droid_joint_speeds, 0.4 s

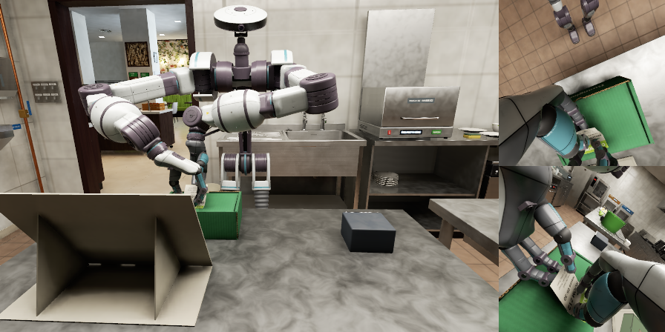R joints 85 51 -90 99 109 -52 -56, 631 -129 116, 3 4 -100, -2 100 4, 20, tips 21 38 153, 30 79 155, 6 79 155. L joints 93 14 -103 115 51 -85 -61, 559 -115 139, 87 11 -47, 45 20 87, 9, tips 21 -43 153, 30 -70 155, 6 -74 153. Torso joints 550. Base. Camera 1434 117 453, -96 -6 -27, -6 100 -1

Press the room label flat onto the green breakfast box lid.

[0.00, 0.00, 0.00, 0.00, 0.00, 0.00, 0.00, 0.83, 0.000, 0.000, 0.000, 0.000, 0.000, 0.000, 0.000, 0.000, 0.000, 0.00, 0.00, 0.00, 0.00, 0.00, 0.00, 0.00, 0.93, 0.000, 0.000, 0.000, 0.000, 0.000, 0.000, 0.000, 0.000, 0.000, 0.000, 0.000, 0.000, 0.000]
